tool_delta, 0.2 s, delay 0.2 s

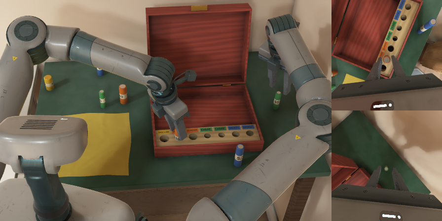R 364 944 1087, 19 97 18, 70 0 -71, 42. L 34 976 922, 21 97 15, 57 0 -82, 36. Base. Camera 1044, 0 70 72, 100 0 0

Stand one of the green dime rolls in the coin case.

R492499541500500499500 L508476465501501499500
